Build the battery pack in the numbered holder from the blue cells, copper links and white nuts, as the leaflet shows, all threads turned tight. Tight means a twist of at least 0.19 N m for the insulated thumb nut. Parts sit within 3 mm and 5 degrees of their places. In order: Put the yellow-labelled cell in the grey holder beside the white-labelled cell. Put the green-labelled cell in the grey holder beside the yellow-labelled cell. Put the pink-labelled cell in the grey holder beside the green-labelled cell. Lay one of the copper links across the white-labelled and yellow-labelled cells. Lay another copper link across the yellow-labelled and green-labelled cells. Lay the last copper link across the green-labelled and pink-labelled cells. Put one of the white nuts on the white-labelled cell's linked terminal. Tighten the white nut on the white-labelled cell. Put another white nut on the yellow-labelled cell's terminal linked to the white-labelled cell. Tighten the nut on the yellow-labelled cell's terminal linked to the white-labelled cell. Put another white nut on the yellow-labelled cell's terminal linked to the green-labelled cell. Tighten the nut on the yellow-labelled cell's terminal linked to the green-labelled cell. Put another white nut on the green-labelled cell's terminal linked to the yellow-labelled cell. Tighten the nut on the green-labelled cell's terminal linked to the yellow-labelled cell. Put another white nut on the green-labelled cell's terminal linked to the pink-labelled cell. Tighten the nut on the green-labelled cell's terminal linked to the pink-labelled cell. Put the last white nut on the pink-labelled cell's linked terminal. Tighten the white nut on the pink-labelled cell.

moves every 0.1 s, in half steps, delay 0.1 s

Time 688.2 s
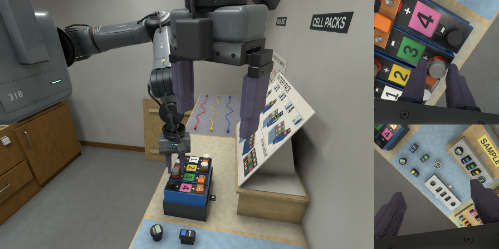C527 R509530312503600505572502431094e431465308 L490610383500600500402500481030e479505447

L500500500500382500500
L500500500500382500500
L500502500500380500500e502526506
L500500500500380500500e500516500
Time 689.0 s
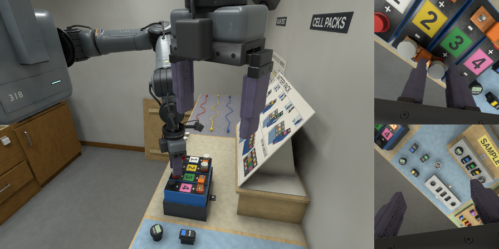C527 R509530312503600505572502431094e431465308 L490610383500600500540500408030e480512450

L500500500500382500500e499496496
L500500500500382500500e500504500
L502498499500382500500e499498496
L500502500498380501500e499504498
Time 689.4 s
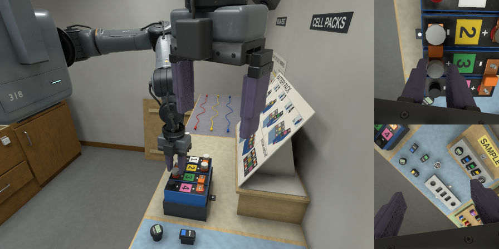C527 R509530312503600505572502431094e431465308 L490610383500600500599500485030e480512450

L500500500500380500500e500496500
L498500501500382500500e500504500
L502498499500382500487e500496500
L500502500500382500500e500506500
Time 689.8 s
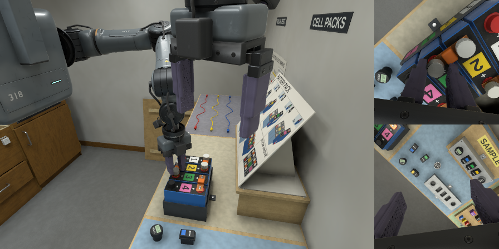C527 R509530312503600505572502431094e431465308 L490610383500600500581500559030e480512450

L500500500500398500500
L498500501498480501500
L501500502500570500500e499478496
L501500502500612500500
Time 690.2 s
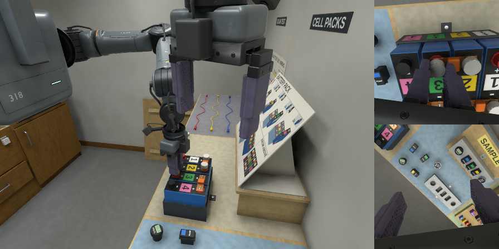C527 R509530312503600505572502431094e431465308 L490610383500600500552500586023e480514450

L501500502500620500493
L501500502500620500500e494466487
L501500502502622499504
L502500503502622499500
